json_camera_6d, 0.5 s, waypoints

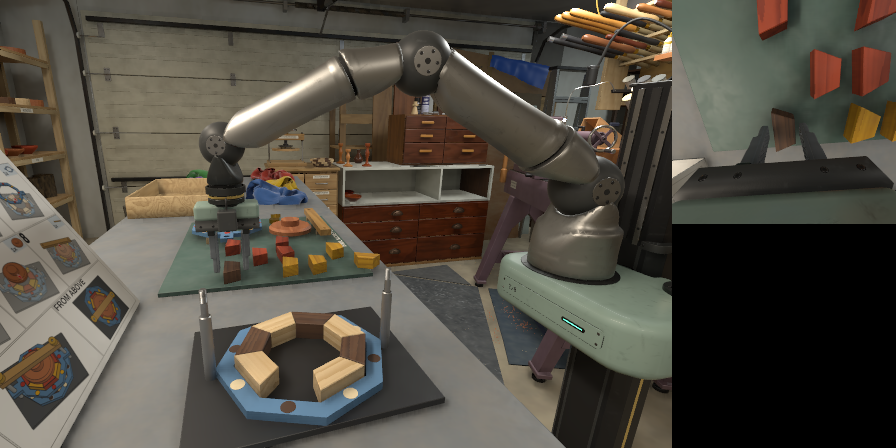R -200 76 674, -1 96 26, 97 -6 25, 42. Base. Camera 293, 1 -96 -27
{"arm": {"position": [-0.200, 0.076, 0.674], "rotation": [-0.262, -0.256, 0.930, 0.965, -0.063, 0.254], "gripper": 0.042}, "base": [0.000, 0.000, 0.000]}

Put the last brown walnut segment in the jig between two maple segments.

{"arm": {"position": [-0.199, 0.080, 0.675], "rotation": [-0.262, -0.257, 0.930, 0.965, -0.062, 0.255], "gripper": 0.018}, "base": [0.000, 0.000, 0.000]}
